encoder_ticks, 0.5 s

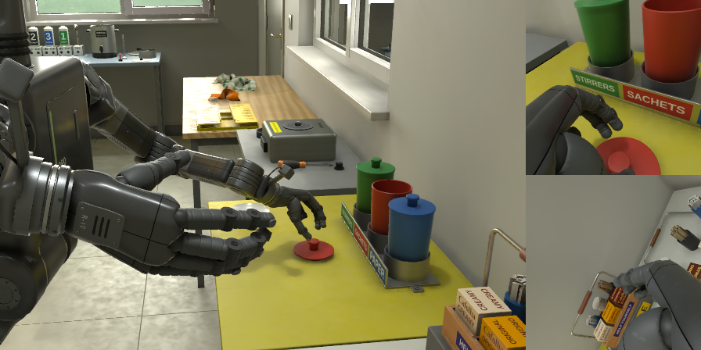R joints 1 54 56 115 -94 78 -90, 383 -469 461, 64 76 -8, 70 -63 -34, 96, tips 15 -12 123, 21 106 124, 4 106 125, -13 107 122, -28 104 102. L joints 28 43 -45 104 -1 -75 113, 534 283 65, 48 -19 -86, -54 -83 -12, 42, tips 15 -18 124, 24 -75 126, 7 -75 125, -10 -40 66, -21 -39 59. Torso joints 342. Base. Camera 433 -979 662, -2 94 -34, 100 1 0
2064,2660,2689,3355,975,2938,1026,96,15,-12,123,21,106,124,4,106,125,-13,107,122,-28,104,102,2364,2534,1536,3236,2037,1189,3333,42,15,-18,124,24,-75,126,7,-75,125,-10,-40,66,-21,-39,59,342,0,0,2048

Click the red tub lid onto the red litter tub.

2064,2659,2689,3356,975,2938,1026,96,15,-12,123,21,106,124,4,106,125,-13,107,122,-28,104,102,2350,2523,1531,3204,2021,1218,3342,42,15,-18,124,24,-75,126,6,-76,125,-10,-40,65,-21,-39,60,342,0,0,2048
